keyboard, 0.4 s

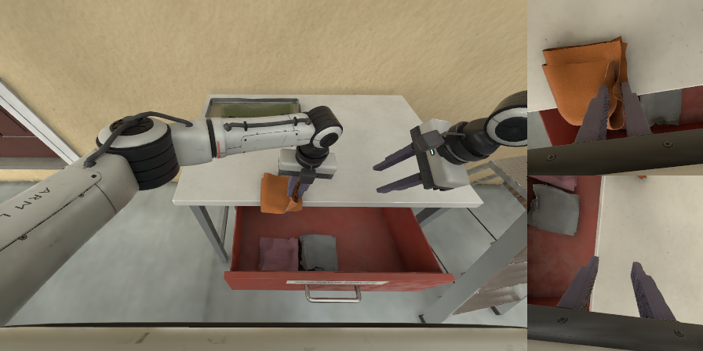R 302 410 312, -21 93 31, 4 -31 95, 49. L 93 501 330, -6 99 9, 100 7 -6, 20. Base. Head 0 52. Camera 1328, 0 79 62, 100 0 0

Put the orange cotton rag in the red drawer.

L> d30 s7 l5
